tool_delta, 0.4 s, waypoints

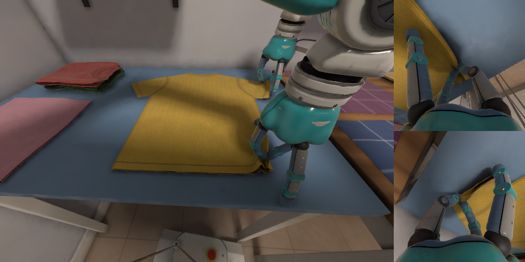R 234 198 434, 0 99 10, -100 0 5, 0, tips 0 -6 124, 76 0 122, 0 7 123, -75 0 122. L 135 208 140, 1 100 2, 100 -1 -5, 0, tips 0 4 125, 84 0 118, 0 -9 123, -78 0 121. Base. Head 9 46. Camera 1029, 0 72 70, 100 0 0

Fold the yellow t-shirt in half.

R497509479499497500501t500527480i500500499m500466472r500500499 L500496490501503500500t500473479i500500500m500533473r501500501 B500500500
